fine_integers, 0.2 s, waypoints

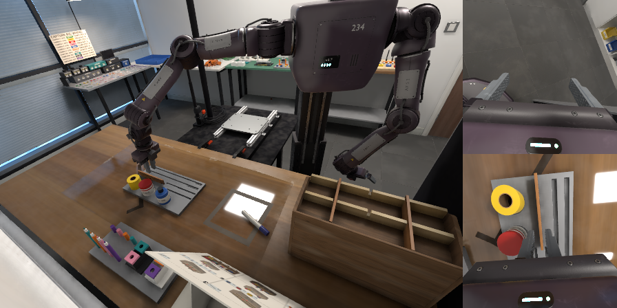R 225 -758 994, -7 -16 -99, -91 41 0, 19. L 18 270 724, -20 66 -72, 71 60 36, 110. Base. Camera 906 -270 1576, -79 -13 -60, -9 99 -10
22454,-75812,99366,16232,-25167,1456,1919,1778,27041,72355,-9150,-23816,-8110,11000,0,0,0

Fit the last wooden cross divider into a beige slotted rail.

22305,-76126,98217,16232,-25163,1452,1919,1783,27036,72357,-9150,-23816,-8109,11000,-19,8,-1
